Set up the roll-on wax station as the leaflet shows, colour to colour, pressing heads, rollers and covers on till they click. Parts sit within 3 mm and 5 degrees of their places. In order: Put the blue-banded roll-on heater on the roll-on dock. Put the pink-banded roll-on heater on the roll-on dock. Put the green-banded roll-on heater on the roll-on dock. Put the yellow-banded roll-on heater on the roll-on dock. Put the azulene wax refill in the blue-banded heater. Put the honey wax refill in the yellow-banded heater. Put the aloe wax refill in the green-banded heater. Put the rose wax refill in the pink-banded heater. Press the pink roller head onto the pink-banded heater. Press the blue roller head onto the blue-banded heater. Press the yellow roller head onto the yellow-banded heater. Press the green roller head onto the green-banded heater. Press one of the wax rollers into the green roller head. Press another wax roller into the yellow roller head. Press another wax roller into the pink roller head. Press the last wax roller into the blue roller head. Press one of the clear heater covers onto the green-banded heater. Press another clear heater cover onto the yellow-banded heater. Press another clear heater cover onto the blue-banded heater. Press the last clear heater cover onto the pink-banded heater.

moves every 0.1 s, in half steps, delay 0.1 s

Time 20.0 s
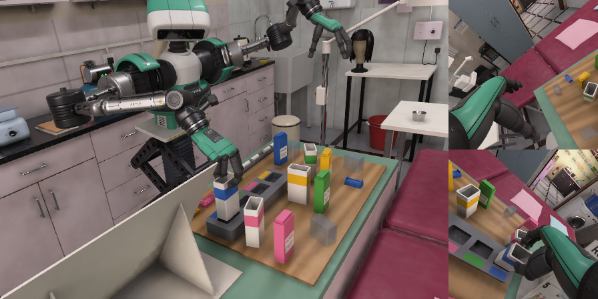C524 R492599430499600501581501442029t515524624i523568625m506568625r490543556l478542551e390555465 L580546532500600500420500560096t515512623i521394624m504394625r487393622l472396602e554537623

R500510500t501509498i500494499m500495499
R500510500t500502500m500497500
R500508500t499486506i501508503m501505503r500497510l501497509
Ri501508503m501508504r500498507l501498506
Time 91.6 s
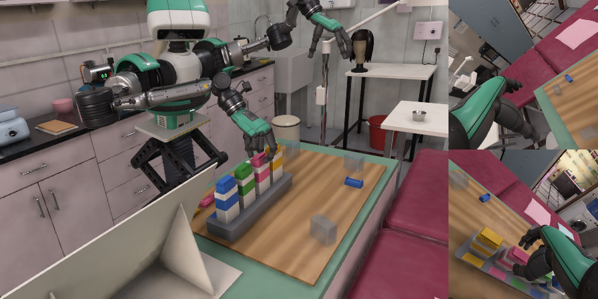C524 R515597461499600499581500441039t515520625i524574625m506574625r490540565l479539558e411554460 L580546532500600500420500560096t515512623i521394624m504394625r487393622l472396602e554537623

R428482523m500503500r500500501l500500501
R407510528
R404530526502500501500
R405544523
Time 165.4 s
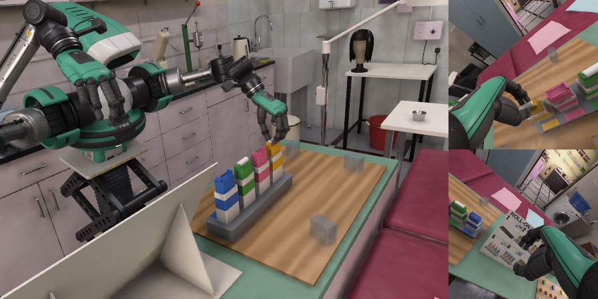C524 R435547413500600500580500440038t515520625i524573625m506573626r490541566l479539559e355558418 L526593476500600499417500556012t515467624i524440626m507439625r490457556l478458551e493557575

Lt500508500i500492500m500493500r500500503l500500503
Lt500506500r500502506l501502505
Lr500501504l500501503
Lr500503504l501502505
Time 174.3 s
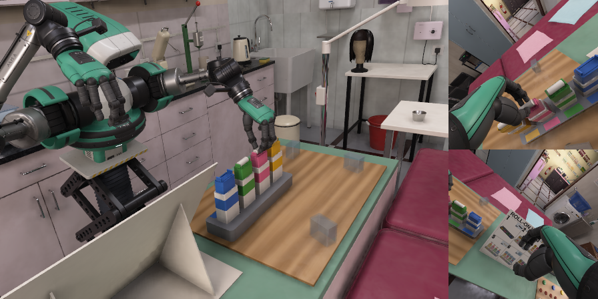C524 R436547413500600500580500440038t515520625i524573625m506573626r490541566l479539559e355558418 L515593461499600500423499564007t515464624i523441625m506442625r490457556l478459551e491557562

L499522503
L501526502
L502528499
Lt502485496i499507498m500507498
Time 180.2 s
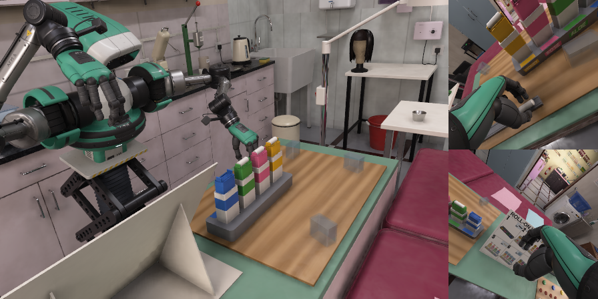C524 R436547413500600500580500440038t515520625i524573625m506573626r490541566l479539559e355558418 L506628510500600500421500561023t515472624i524433625m507434625r490460566l478461560e487572612

Lt500497500i500504500m500504500
Lt500496500i500504500m500505500
Li500505500m500505500
Lt500497500i500505500m500505500
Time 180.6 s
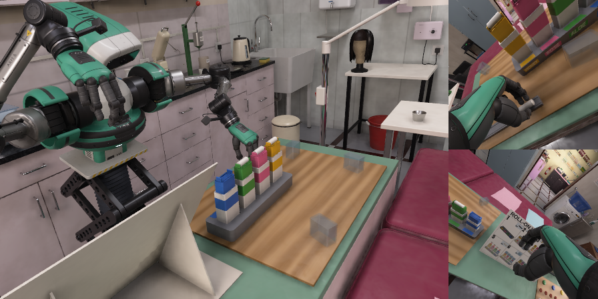C524 R436547413500600500580500440038t515520625i524573625m506573626r490541566l479539559e355558418 L506628510500600500421500561014t515467624i524438625m507439625r490460566l478461560e487572612

Lt500501500i500505500m500500499
Lt500497499i500501499m500502499
Lt501489496i499504498m499505497r500500498l501500498
Lt502482494i498507497m499509497r500500497
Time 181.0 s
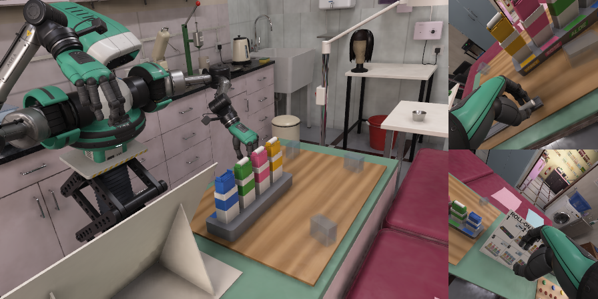C524 R436547413500600500580500440038t515520625i524573625m506573626r490541566l479539559e355558418 L506628510500600500421500561012t515467624i524441626m507440625r490460566l478461560e487572612

Lt502480493i498509497m499510496l501500497
Lt502482494r500500497
Lr500500497l501500498
Ll500500498
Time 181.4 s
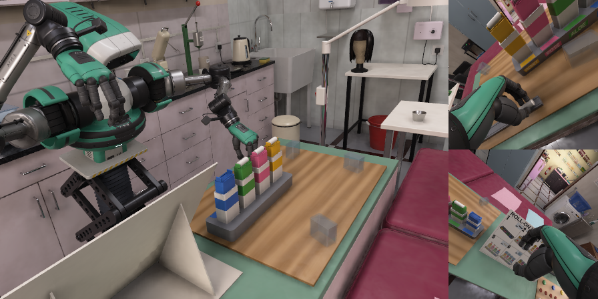C524 R436547413500600500580500440038t515520625i524573625m506573626r490541566l479539559e355558418 L506628510500600500421500561008t515464624i523441625m506442625r490460562l479461556e487572612

Lr500500497l500500498
L500496500
L497472499t501483494r500499497l500499498e501484497
L496444495
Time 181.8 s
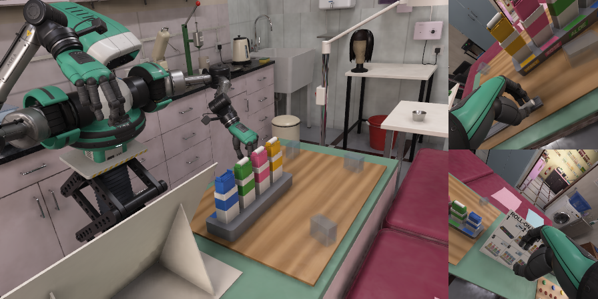C524 R436547413500600500580500440038t515520625i524573625m506573626r490541566l479539559e355558418 L506627510500600500421500561008t515464624i523441625m506442625r490460559l479460554e487572612

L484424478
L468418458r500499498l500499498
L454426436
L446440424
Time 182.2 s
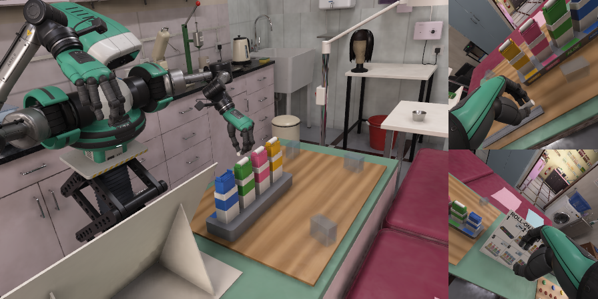C524 R436547413500600500580500440038t515520625i524573625m506573626r490541566l479539559e355558418 L502612505500600500421500561008t515464624i523441625m506442625r490459557l478459552e489567608

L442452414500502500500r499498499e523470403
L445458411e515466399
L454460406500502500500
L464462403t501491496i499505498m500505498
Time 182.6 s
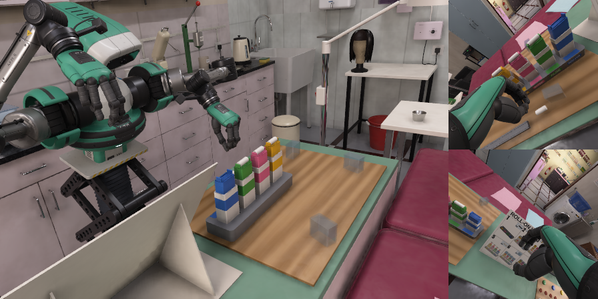C524 R436547413500600500580500440038t515520625i524573625m506573626r490541566l479539559e355558418 L490602487500600500422500562000t516454621i523446624m506448623r490457556l478459551e494561588

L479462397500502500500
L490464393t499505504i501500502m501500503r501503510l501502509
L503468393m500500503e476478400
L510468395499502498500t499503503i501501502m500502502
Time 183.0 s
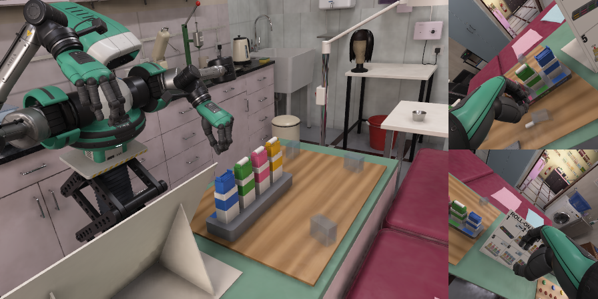C524 R436547413500600500580500440038t515520625i524573625m506573626r490541566l479539559e355558418 L486594462500600501422499563000t515458624i524445625m506448625r490460563l479461558e490555560

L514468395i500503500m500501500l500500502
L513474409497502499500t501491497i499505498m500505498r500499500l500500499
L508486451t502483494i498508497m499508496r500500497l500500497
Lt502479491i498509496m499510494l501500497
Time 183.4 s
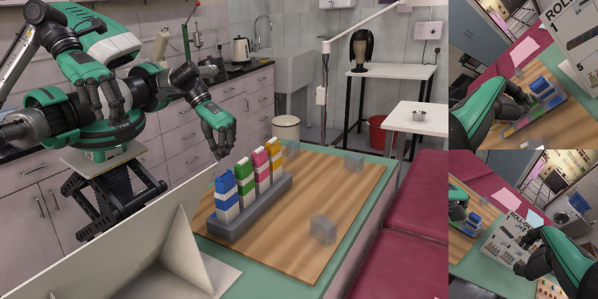C524 R435547412500600500580500440038t515520625i524573625m506573626r490541566l479539559e355558418 L488589444500600502423499564000t516456624i523448625m506450625r491460565l479461559e483553544

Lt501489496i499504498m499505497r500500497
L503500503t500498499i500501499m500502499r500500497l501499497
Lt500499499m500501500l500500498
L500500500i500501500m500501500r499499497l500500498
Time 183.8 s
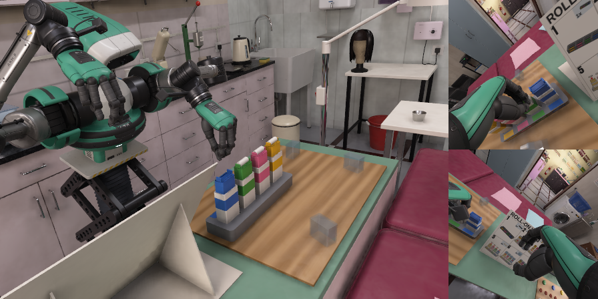C524 R436547413500600500580500440038t515520625i524573625m506573626r490541566l479539559e355558418 L488589445501600500423500564000t516456624i524447625m506450625r491460562l479460556e483553544

L501492510r499499499l500499499
L506480523499500498500
L515490548496502495500t500500499i499499500m500499500
L525516572494502494500t499509501i501492501m500490501r500500502l501501502
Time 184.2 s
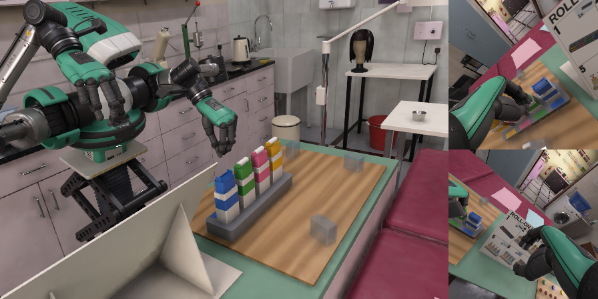C524 R436547413500600500580500440038t515520625i524573625m506573626r490541566l479539559e355558418 L489587447502600500423501564000t516457624i524447625m506450625r490459560l479459554e484553546

L531540589494502494500t499518501i501487501m500485501r500502503l501502503
L532546592494502494500t499519501i500483500m500481500r500502504l500501502e532524603
L529550589493502492500i499488499r500501503l500500502e523522607
L528556586495502491500l500500502
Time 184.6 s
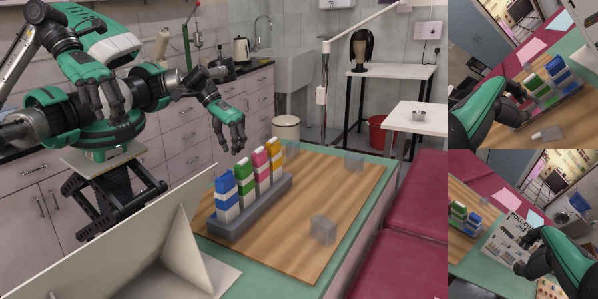C524 R436547413500600500580500440038t515520625i524573625m506573626r490541566l479539559e355558418 L496594465507600494424509565026t515473625i524433626m506433626r490461563l479461557e492557565

L524568574495502491500r500499501
L519582561495502493500r500499501l500500502
L514588540496502495500r500499501
L507588521l500500501
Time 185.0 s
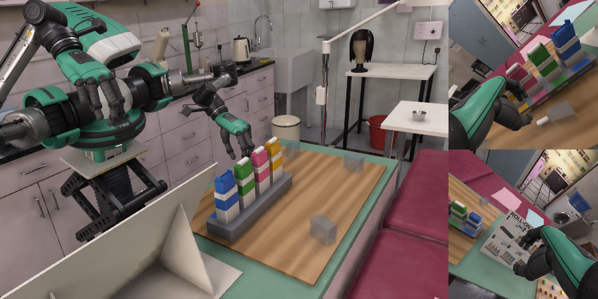C524 R436547413500600500580500440038t515520625i524573625m506573626r490541566l479539559e355558418 L501610480512599490426516566034t515477624i524429625m506429626r490460565l479461559e494564584

L503576508e500526506
L501558502e500516500
L500534500
L498514501
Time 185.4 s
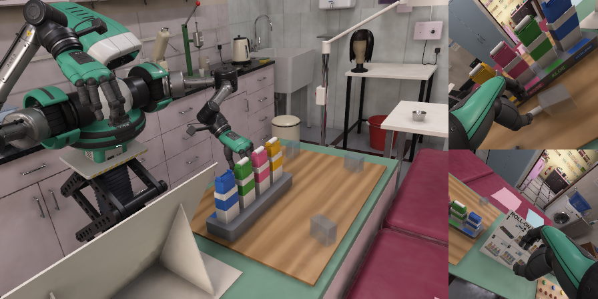C524 R436547413500600500580500440038t515520625i524573625m506573626r490541566l479539559e355558418 L501624481513599489427517566034t515477624i524429625m506429626r490460566l479461560e494571587

hold
hold
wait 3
L502498499
hold
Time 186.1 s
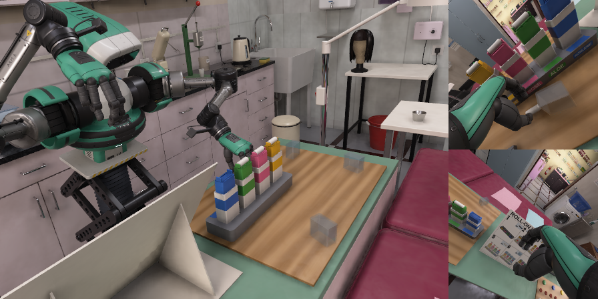C524 R436547413500600500580500440038t515520625i524573625m506573626r490541566l479539559e355557418 L501625481513599489426517566034t515477624i524429625m506429626r490460566l479461560e494571587

hold
L498500501t500499500m500501500
L494506502497500499500t500497499
L491514505t501493499i500502500m500504499r500500499l500500499
L493526505t500499500i500499500m500501500r500500501l501500500
